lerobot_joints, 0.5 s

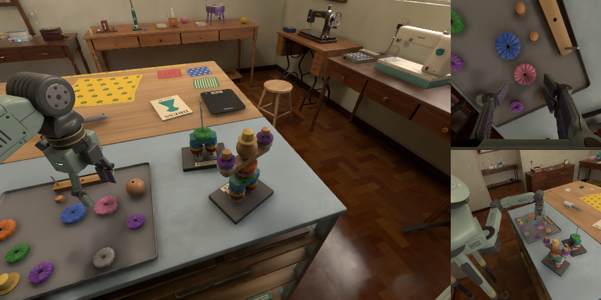R joints -64 103 75 107 73 100 -95, 679 71 931, 0 0 -100, 76 -65 0, 66. Torso joints 599. Base. Camera 231 -40 1338, 67 -37 -64, -48 -88 0
{"j1.pos": -64.4, "j2.pos": 102.9, "j3.pos": 75.4, "j4.pos": 106.9, "j5.pos": 73.1, "j6.pos": 99.7, "j7.pos": -95.2, "grip.pos": 55, "t1.pos": 598.8, "forward.pos": 0.0, "left.pos": 0.0, "turn_left.pos": 0.0}

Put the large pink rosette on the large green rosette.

{"j1.pos": -65.1, "j2.pos": 102.2, "j3.pos": 76.4, "j4.pos": 107.6, "j5.pos": 74.1, "j6.pos": 99.1, "j7.pos": -94.8, "grip.pos": 55, "t1.pos": 598.8, "forward.pos": 0.0, "left.pos": 0.0, "turn_left.pos": 0.0}
